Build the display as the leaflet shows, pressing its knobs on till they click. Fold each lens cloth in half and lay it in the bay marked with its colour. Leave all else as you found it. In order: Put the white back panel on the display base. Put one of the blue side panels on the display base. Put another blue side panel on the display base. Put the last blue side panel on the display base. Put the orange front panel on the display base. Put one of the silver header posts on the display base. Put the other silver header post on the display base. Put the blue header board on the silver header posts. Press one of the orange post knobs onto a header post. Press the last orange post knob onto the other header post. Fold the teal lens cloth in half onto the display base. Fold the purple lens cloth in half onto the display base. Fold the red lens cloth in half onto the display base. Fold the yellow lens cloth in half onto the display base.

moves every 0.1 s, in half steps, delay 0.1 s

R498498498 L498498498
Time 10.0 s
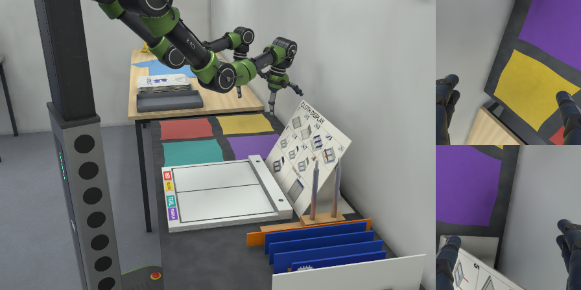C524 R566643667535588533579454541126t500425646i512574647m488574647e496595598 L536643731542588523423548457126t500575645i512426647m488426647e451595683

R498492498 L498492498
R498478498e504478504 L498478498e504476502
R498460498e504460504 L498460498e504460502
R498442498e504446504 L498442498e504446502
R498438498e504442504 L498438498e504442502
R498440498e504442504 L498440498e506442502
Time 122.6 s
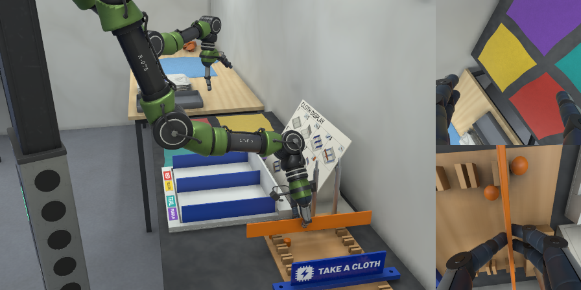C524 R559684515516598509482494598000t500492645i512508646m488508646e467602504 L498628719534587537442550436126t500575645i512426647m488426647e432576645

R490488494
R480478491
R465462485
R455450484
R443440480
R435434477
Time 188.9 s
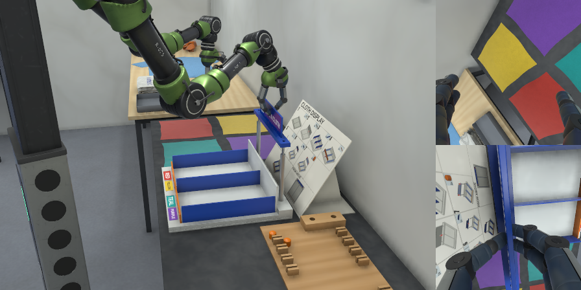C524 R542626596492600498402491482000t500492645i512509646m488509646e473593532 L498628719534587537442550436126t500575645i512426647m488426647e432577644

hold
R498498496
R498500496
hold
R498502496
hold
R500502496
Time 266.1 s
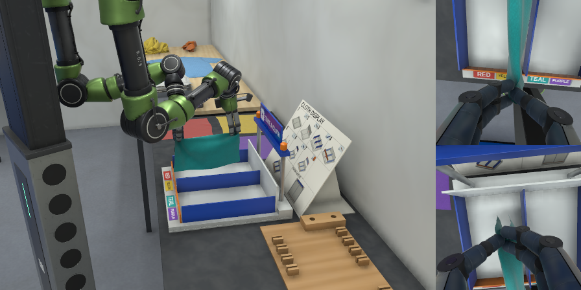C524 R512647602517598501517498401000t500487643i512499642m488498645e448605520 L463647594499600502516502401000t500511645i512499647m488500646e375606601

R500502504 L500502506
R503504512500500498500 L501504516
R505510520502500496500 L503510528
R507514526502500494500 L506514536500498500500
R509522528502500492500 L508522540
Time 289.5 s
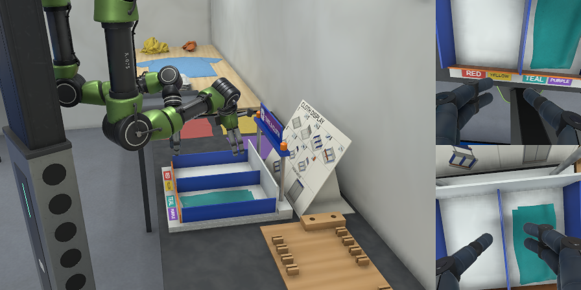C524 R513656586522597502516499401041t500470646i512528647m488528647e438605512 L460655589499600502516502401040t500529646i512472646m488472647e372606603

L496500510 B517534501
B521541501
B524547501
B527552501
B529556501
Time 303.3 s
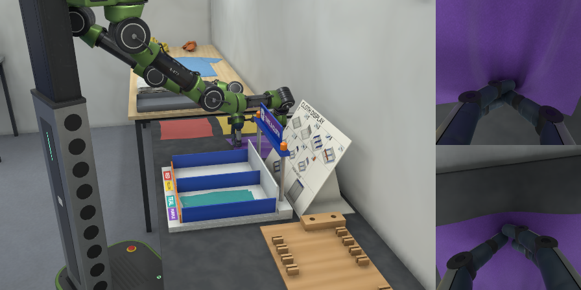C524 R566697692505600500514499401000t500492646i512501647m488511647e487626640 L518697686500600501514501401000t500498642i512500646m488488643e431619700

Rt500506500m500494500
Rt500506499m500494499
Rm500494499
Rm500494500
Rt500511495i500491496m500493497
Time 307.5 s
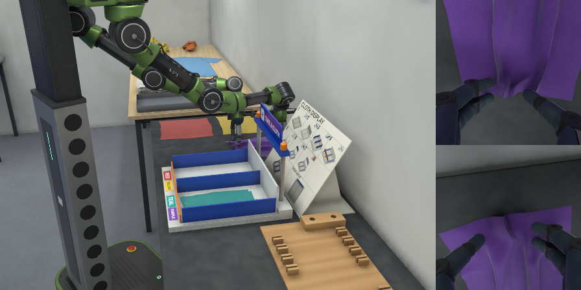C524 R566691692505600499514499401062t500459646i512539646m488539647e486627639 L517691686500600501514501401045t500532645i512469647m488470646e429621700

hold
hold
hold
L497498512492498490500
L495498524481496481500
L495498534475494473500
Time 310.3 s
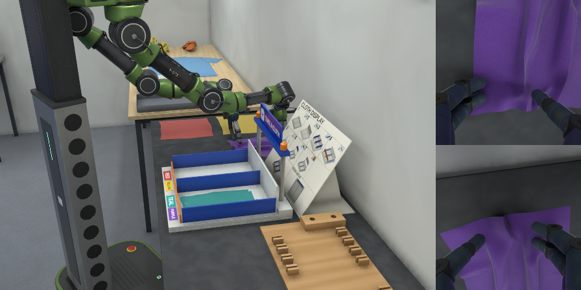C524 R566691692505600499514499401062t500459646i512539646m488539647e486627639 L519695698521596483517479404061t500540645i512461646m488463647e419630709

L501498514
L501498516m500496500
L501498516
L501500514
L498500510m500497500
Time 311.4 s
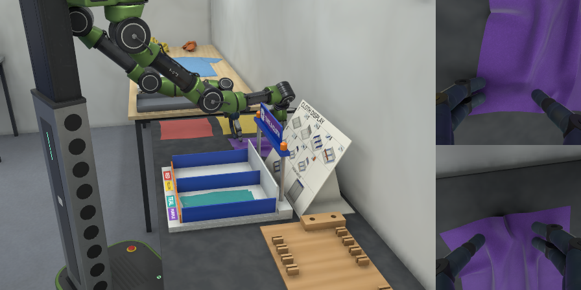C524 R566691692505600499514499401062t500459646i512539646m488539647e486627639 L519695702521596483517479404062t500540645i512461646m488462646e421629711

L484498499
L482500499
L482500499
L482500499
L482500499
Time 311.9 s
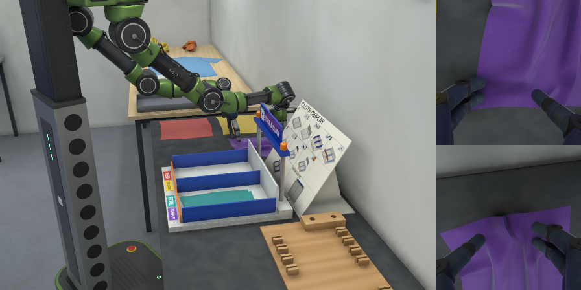C524 R566691692505600499514499401062t500459646i512539646m488539647e486627639 L517694702521596483517480404063t500540645i512461646m488459647e418631711

L484500499m500499500
L484500499
hold
Lm500499500
Lm500500499
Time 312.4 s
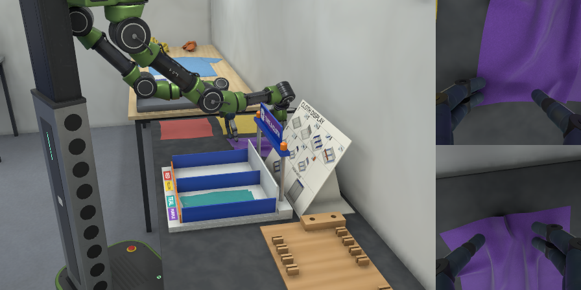C524 R566691692505600499514499401062t500459646i512539646m488539647e486627639 L515695702521596483517480404063t500540645i512461646m488459647e415634711

L496500500m500501500
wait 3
Rt500502499i500498500m500498499 L498488498t500498500i500502500m500501500
Rt500510499i500490500m500490499 L498480492502500502500t500490500i500510500m500510500
Rt500512500i500488500m500488500 L501478478506500506500t500488500i500512500m500512500
Rt500508500i500493500m500493500 L506482462511500512500t500489500i500511500m500512500
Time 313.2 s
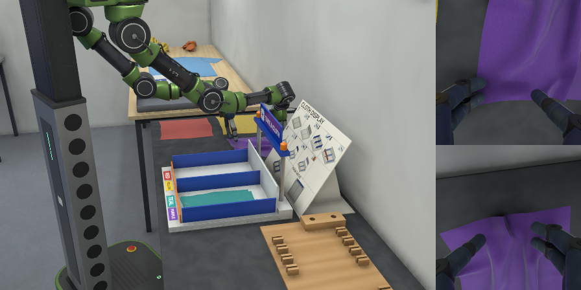C524 R566691692505600499514499401058t500462645i512537646m488537646e486627639 L514694701521596483517480404058t500538645i512463646m488462647e415634710

Rt500506499i500495499m500495499 L510488448517502517500t500497500i500503500m500503500
Rt500503500i500497500m500497500 L511492439519502521500t500489497i500508498m500508498
R498500500500498502500t500507498i500495499m500495499 L511494435521502523500t500497500i500502500m500503500
R496504500500496502500t500515496i500489498m500489498 L509498438519502523500t500491498i500508499m500508499
R496506502500496504500t500502500i500498500m500498500 L508506452515500517500t500503502i500498501m500499501
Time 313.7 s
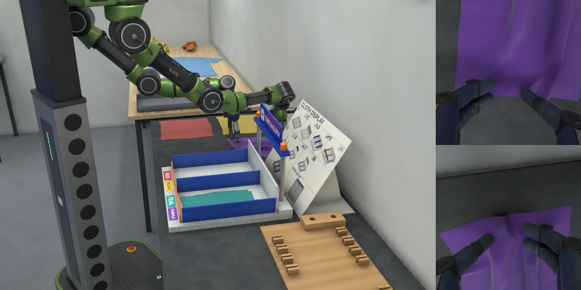C524 R566691692505600499514499401037t500473645i512527646m488527646e486627639 L516692691508599494517492402031t500523644i512476646m488475646e422628704

R496510502498496504500t500496502i500501501m500502501 L503514468510500510500
R496516502 L499520484
R494522500m500503501 L496524494
R496522500 L498518498t500501500
R496516500 L496514500500500500500
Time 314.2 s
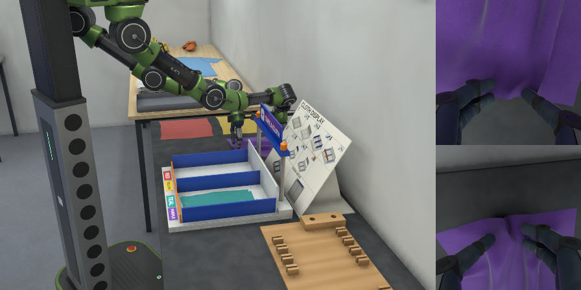C524 R566694692503600499517498401034t500474646i512525646m488525646e489624640 L518695685500600501517501402035t500526646i512474646m488474647e429621700

hold
R496504498 L496502500
hold
hold
hold
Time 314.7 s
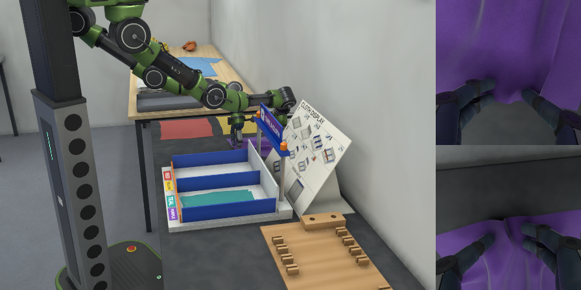C524 R566697692503600499517498401035t500473646i512525646m488526647e489623641 L518697685500600501517501402035t500526645i512474646m488474647e430620700

Lt500501500
hold
hold
L496500500
R498500500
hold
L496500500
Rt500499500
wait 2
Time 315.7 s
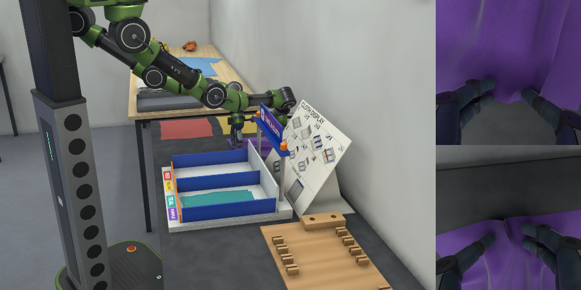C524 R566697692503600499517499401035t500473645i512525646m488526647e489623641 L518697685500600501518501402035t500526645i512474646m488474647e430620700

Rt500505500i500495500m500495500 Lt500496500i500505500m500505500
hold
Rm500495500 Lt500496500m500505500
Rt500505500i500495500m500495500 Lt500495500i500505500m500505500
Rt500505500i500495500m500495500 Lt500495500i500505500m500505500
Rt500505500i500495500m500494500 Lt500495500m500505500
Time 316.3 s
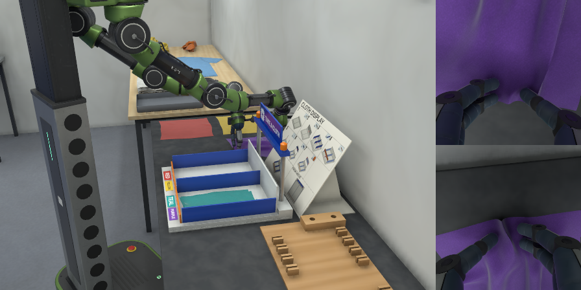C524 R566697692503600499517499401025t500478646i512519647m488521647e490623641 L518697684500600501517501402027t500524646i512480646m488480647e430620700

Rt500505500i500495500m500494500 Lt500495500i500505500m500505500
Rt500505500i500495500m500493499 Lt500494500i500505500m500505500
Rt500505500i500495500m500498499 Lt500499500i500505500m500505500
Rt500505500i500495500 Li500505500m500505500
Rt500505500i500495500 Li500505500m500505500
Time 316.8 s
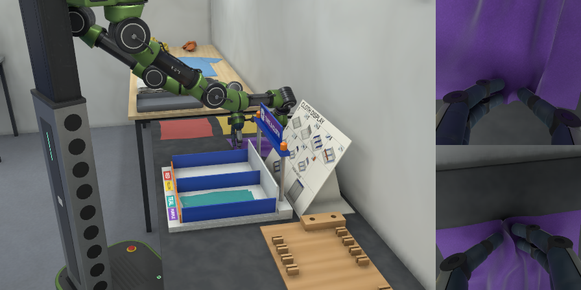C524 R566697692503600499517498401012t500485646i512512647m488518647e490623641 L518697684500600501517501402017t500521646i512487647m488487647e430620700

Rt500505500i500495500 Li500505500m500505500
Rt500506500i500495500 Li500505500m500505500
R496500498t500506500i500494500 Li500505500m500506500
Rt500506499i500494499 Li500505500m500506500
Rt500507499i500493499 Li500505500m500506500
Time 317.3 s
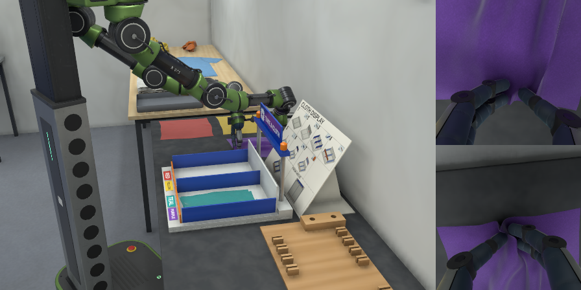C524 R566697692503600499517499401005t500491647i512508648m488518646e490623641 L518697685500600501517501402011t500522646i512494647m488494647e430620700

Rt500504499i500496499m500499500 Li500505500m500505500
Rt500506497i500494497m500496499 Lt500496499i500502499m500502499
Rt500508496i500491496m500494498 Lt500492498i500504498m500504498
Lt500490497i500504497m500505497
Rm500496499
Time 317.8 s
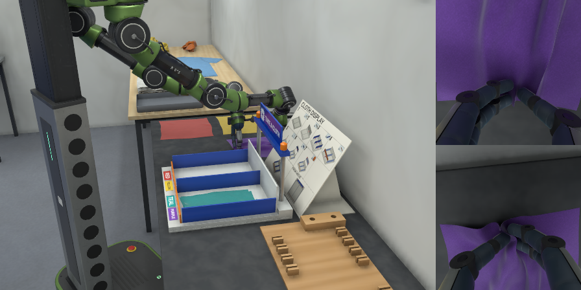C524 R566697692503600499517498401000t500494645i512508648m488515646e489623641 L518697685500600501517501402003t500519645i512499646m488499646e430620700

Li500502499
hold
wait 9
R496496500t500510495i500489495m500496498 L496494500t500493497i500505498m500505497
R496492500t500513494i500486495m500493498 L496490500t500490496i500507497m500507496
R496486500 L496486500
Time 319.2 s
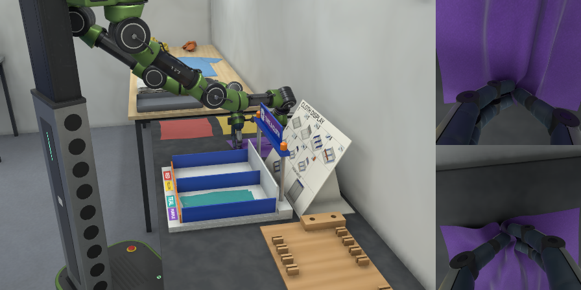C524 R566697692503600499517498401000t500494645i512507647m488514645e489623641 L518697685500600501517501402000t500515644i512500645m488501645e430620700

R496482498i500487494 L496484500m500507497
R494476498i500487494 L496478500
R494470498t500513493 L496472500
R494466500 L496468500
R494466500 L496466500
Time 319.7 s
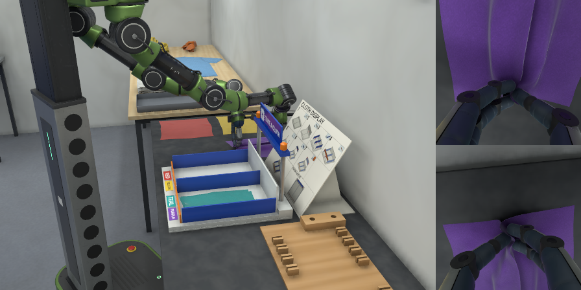C524 R565694692503600499517498401000t500495645i512507648m488512645e488625640 L518694685500600501518501402000t500514643i512501645m488502645e429622700

R494466500 L496466500
R494468500t500512494 L496466500
R494476500 L496476500
hold
hold
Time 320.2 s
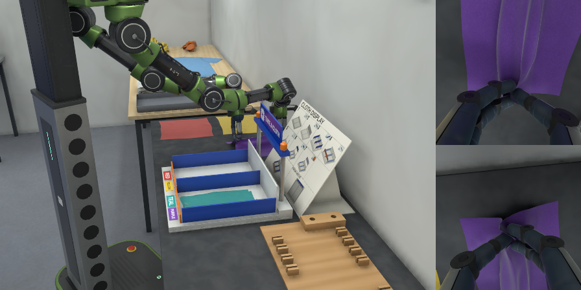C524 R565687692503600499517498401000t500496645i512507647m488510645e487626640 L517687685500600501517501402000t500514643i512501645m488502645e428623700

hold
hold
R498494500 L496496500
R498486498e504486502 L496488500e506482502
R498474498e504474502 L496476500e506470502
R496462500e504458502 L496462500e506454502
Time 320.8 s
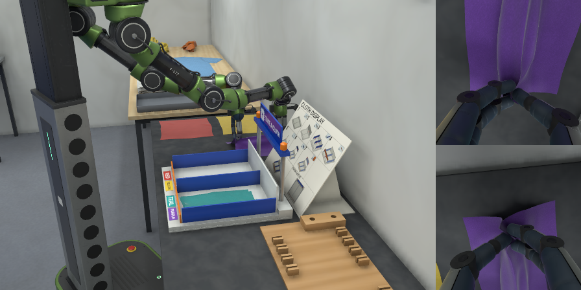C524 R565686692503600499517498401000t500496645i512507647m488510645e487626640 L517686685500600501517501402000t500514643i512501645m488502645e428623700

R496450500e504448502 L496450500e506444502
R496438500e504442502 L496438500e506440502
R496430500e504440502 L496430500e504440502
R496434500e504440502 L496434500e506438502
R496438500e504440502 L496440500e506438502
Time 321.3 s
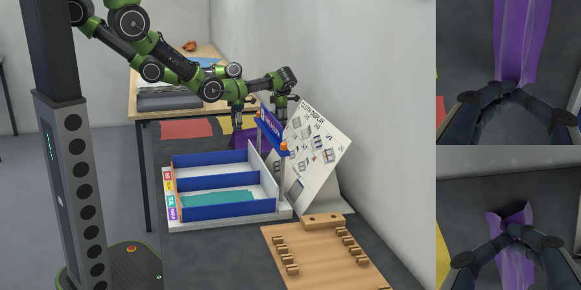C524 R565674692503600499517498401000t500496645i512507647m488510645e487616640 L517675685500600501517501402000t500514643i512501645m488502645e428613700

R498442500e504440502 L496442500e506438502
R498442500e504440502 L496442500e506438502
R498442500e504440502 L496442500e506438502
R496442500e504440502 L496442500e506438502
R496442500e504440502 L496442500e506438502
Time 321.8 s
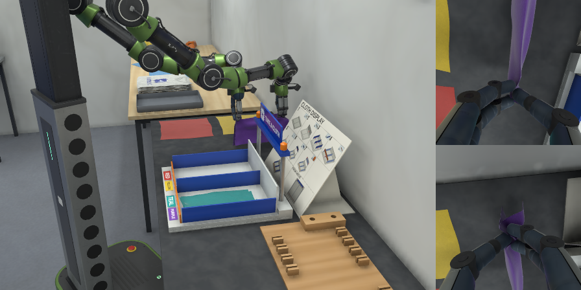C524 R565663692503600499517498401000t500496645i512507647m488510645e487605640 L518663685500600501517501402000t500514643i512501645m488502645e427602700

R496442500e504440502 L496442500e506438502
R496442500e504440502 L496442500e506438502
R496442500e504440502 L496444500e506438502
R496442500e504440502 L496444500e506438502
R496444500e506440502 L496444500e506438502
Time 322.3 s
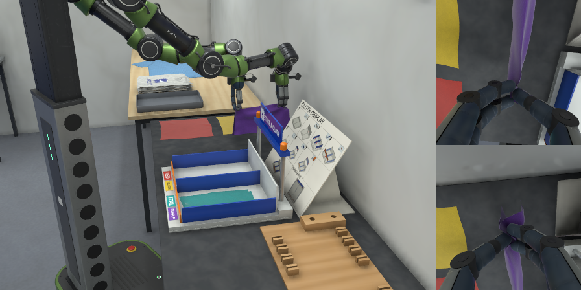C524 R565651692503600499517498401000t500496645i512507647m488510645e487593640 L518651685500600501517501402000t500514643i512501645m488502645e427590700

R496444500e506440502 L496444500e506438502
R498444500e506440502 L496444500e506438502
R498446500e506440502 L496446500e506438502
R498452500e506440502 L496454500e508438502
R496464500e506448502 L496466500e508446502
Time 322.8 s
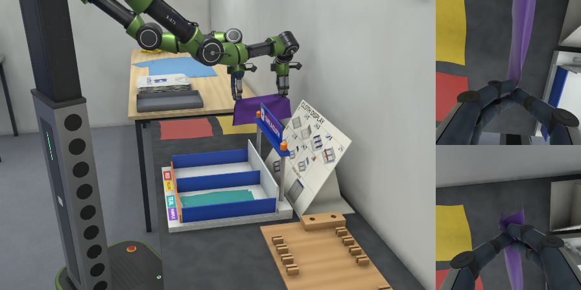C524 R565640692503600499517498401000t500496645i512507647m488510645e487582640 L518640685500600501517501402000t500514643i512501645m488502645e427579700

R496478500e504466502 L496478500e506462502
hold
hold
hold
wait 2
L494498500
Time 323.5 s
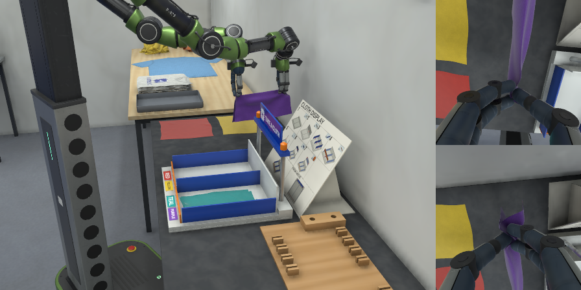C524 R565637692503600499517498401000t500496645i512507647m488510645e487576640 L518637685500600501517501402000t500514643i512501645m488502645e428573700

hold
R492498498 L492498500
R482498497502500498500 L482498497
R466500491502500496500 L466500491
R445502488502500494500 L445502486
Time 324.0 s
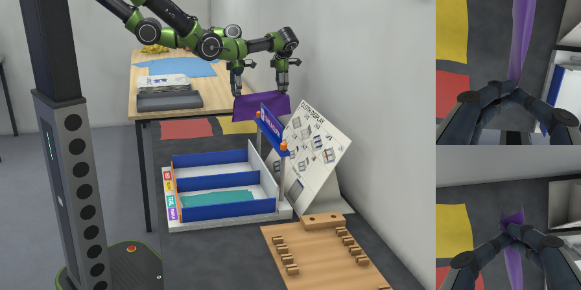C524 R564637692503600499517499401000t500496645i512507647m488510645e486577639 L516637685500600501518501402000t500514643i512501645m488502645e427574700

R427504483502500492500 L429506481
R413506480502500490500 L415508478
R407508478502500490500 L407508476
R403510476500500490500 L403508476500500502500
R401510476500500490500 L403510476
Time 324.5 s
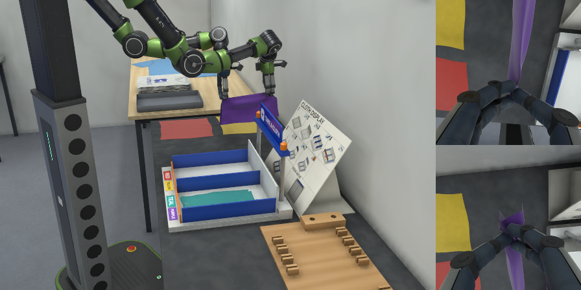C524 R549638688510600501517499401000t500496645i512507647m488510645e470591633 L501639680501600501517501402000t500514643i512501645m488502645e413587698

R401510476502500490500 L403510476
R401510476502500490500 L403510474
R401510476502500490500 L403510474
R401510474502500490500 L403510474
R403510472502500490500 L405510472
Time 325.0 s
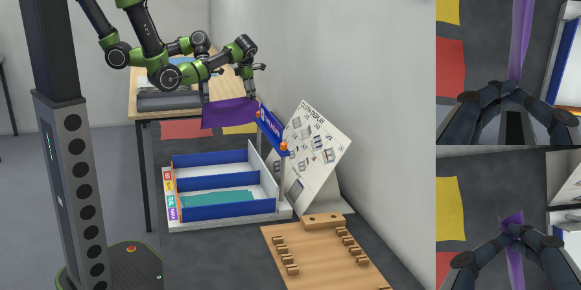C524 R529641683517598502517499401000t500496645i512507647m488510645e449601625 L482641675500600502517502402000t500514643i512501645m488502645e395597696

R403510470502500492500 L405510470
R404512466500500494500 L406512466
R408512464500500496500 L410512462
R416510464 L416512462
R426510463 L426510463
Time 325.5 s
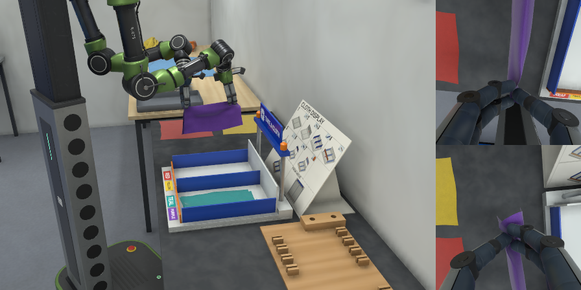C524 R509643676522597502517498401000t500496645i512507647m488510645e429605614 L463643668500600502517502402000t500514643i512501645m488502645e377603696

R443508468 L441508471
R457506476 L457504478500502500500
R475502487 L473502487
hold
hold
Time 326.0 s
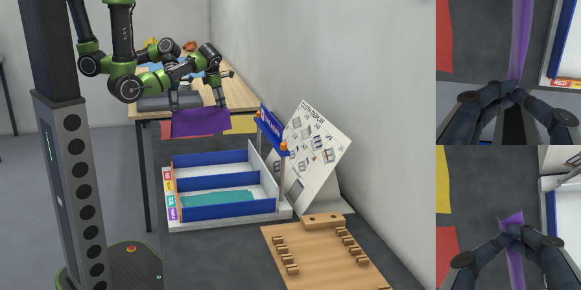C524 R500645671523597502517498401000t500496645i512507647m488510645e418605608 L453645663500600502517502401000t500514643i512501645m488502645e367605696

hold
hold
hold
hold
hold
hold
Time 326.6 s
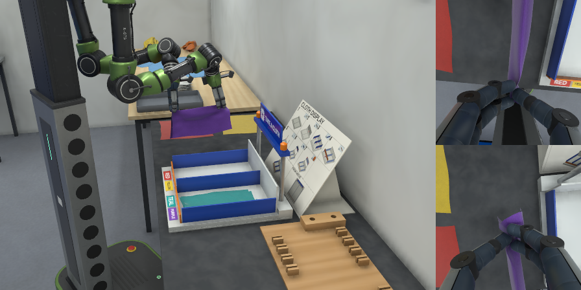C524 R500645671522597502517498401000t500496645i512507647m488510645e418605607 L453645663500600502517502401000t500514643i512501645m488502645e367605696

B499498500
B496493500
B493487500
R498498494 B489480500
B485473500
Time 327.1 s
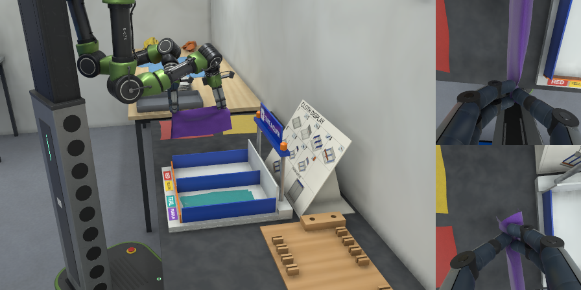C524 R500645667522597502517498401000t500496645i512507647m488510645e418605604 L453645659500600501517501401000t500514643i512501645m488502645e367605693

B482466500
B479461500
B477456500
R500500498 B474452499
B472448499
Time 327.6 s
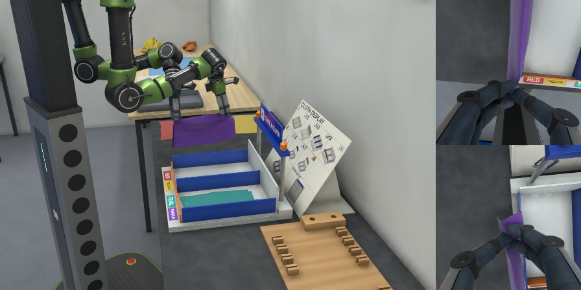C524 R504645643522597502517498401000t500496645i512507647m488510645e422605583 L457645635500600502517502401000t500514643i512501645m488502645e371605672

B470444500
B468441500
B467439499
B467438499
B466437500
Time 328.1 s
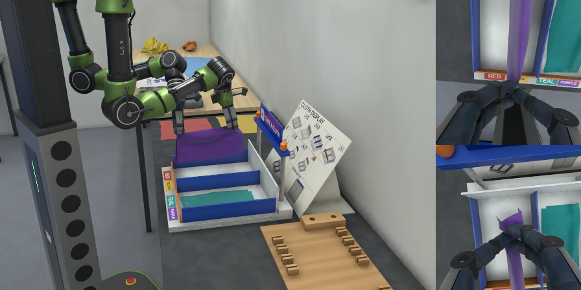C524 R510645607522597502516498401000t500496645i512507647m488510645e427605548 L463645600500600502516502401000t500514643i512501645m488502645e377605637

B466438500
B467439500
B468440499
B469442499
B471446500
